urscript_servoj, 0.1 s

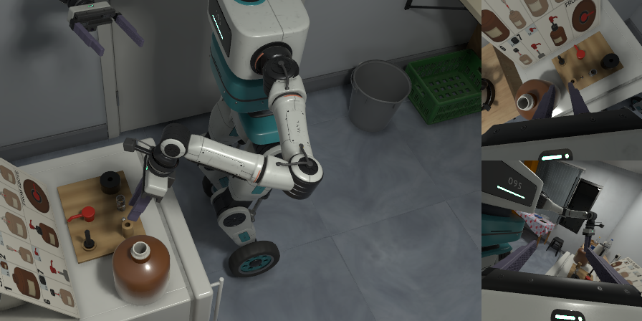R joints 50 33 -36 86 -43 87 -85, 415 -40 272, -41 91 -7, 86 41 30, 128. L joints 82 82 -68 109 -97 83 10, 478 434 176, 39 1 -92, -26 -96 -12, 34. Torso joints 374. Base. Camera 611 1289 1522, -26 -55 -79, -95 30 10
servoj([0.8762, 0.5720, -0.6282, 1.4940, -0.7579, 1.5164, -1.4810]) # right
rq_move(0) # right
servoj([1.4233, 1.4389, -1.1943, 1.9077, -1.6985, 1.4448, 0.1703]) # left
rq_move(187) # left
set_torso([0.374])
set_base([0.000, 0.000, 0.0000])

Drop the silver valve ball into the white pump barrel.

servoj([0.8780, 0.5724, -0.6288, 1.4943, -0.7566, 1.5161, -1.4796]) # right
servoj([1.4152, 1.3563, -1.2151, 1.8556, -1.6787, 1.4829, 0.0430]) # left
rq_move(194) # left
set_base([0.000, 0.000, -0.0001])
